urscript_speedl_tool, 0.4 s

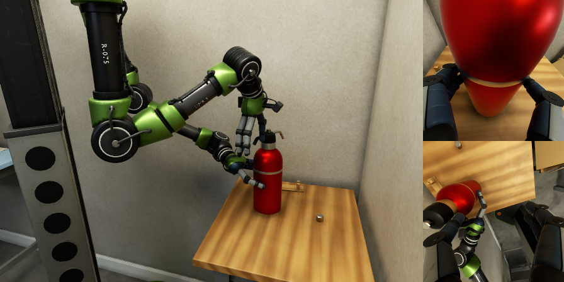R 111 279 766, 0 100 -1, -55 -1 -83, 107, tips 0 -62 146, 12 62 147, -12 62 147. L 166 442 854, 84 34 -41, -44 0 -90, 89, tips 0 52 145, 12 -54 147, -12 -54 147. Base. Camera 1333, -1 33 94, 100 4 0

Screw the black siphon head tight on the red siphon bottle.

speedl(in_tool([-0.017, -0.112, -0.026, 0.00, -0.01, -1.32]), a=5) # right
rq_move(109) # right
set_thumb([0.000, 0.033, -0.001]) # right
set_index([0.000, -0.034, 0.000]) # right
set_middle([0.000, -0.035, -0.001]) # right
speedl(in_tool([0.000, 0.000, 0.000, 0.00, 0.00, 0.00]), a=5) # left
rq_move(106) # left
set_thumb([0.000, 0.000, 0.000]) # left
set_index([0.000, 0.000, 0.000]) # left
set_middle([0.000, 0.000, 0.000]) # left
set_base([0.000, 0.000, 0.000])
